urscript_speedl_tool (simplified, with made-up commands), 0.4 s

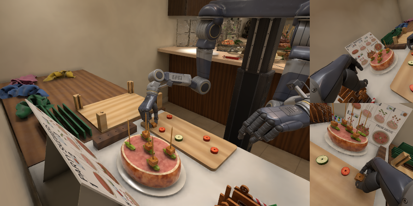R -5 457 737, 23 95 -20, -64 0 -77, 13, tips 15 28 125, 15 68 126, 6 43 74, -10 40 66, -22 39 59. L 263 296 407, -47 88 11, 87 44 21, 18, tips 15 -23 125, 16 -70 126, 6 -44 74, -10 -40 66, -22 -39 59. Base. Camera 489, 0 43 90, 100 -1 0

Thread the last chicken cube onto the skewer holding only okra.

right: speedl(in_tool([0.000, 0.000, 0.000, 0.00, 0.00, 0.00]), a=5)
right: rq_move(255)
right: set_thumb([0.000, 0.012, -0.003])
right: set_index([0.002, -0.011, -0.002])
right: set_middle([0.000, 0.000, -0.003])
right: set_ring([0.000, 0.000, 0.000])
right: set_little([0.000, 0.000, 0.000])
left: speedl(in_tool([0.000, 0.000, 0.000, 0.00, 0.00, 0.00]), a=5)
left: rq_move(205)
left: set_thumb([0.000, 0.000, 0.000])
left: set_index([0.000, 0.000, 0.000])
left: set_middle([0.000, 0.000, 0.000])
left: set_ring([0.000, 0.000, 0.000])
left: set_little([0.000, 0.000, 0.000])
set_base([0.000, 0.000, 0.000])
